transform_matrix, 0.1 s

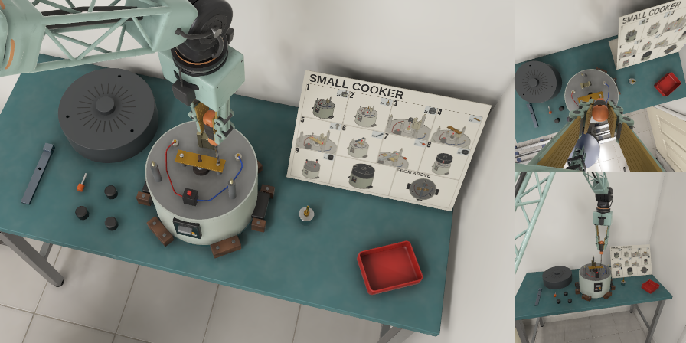R 723 -455 1123, 2 -1 -100, -40 -92 0, 31. Base. Camera 168 -679 2141, 43 10 -90, 24 -97 0
matrix: 0.917 -0.397 0.023 0.723 -0.397 -0.918 -0.009 -0.455 0.025 -0.001 -1.000 1.123; gripper: 0.031
base: 0.000 0.000 0.000

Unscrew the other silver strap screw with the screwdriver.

matrix: 0.726 -0.687 0.019 0.724 -0.687 -0.726 -0.017 -0.454 0.025 -0.001 -1.000 1.123; gripper: 0.000
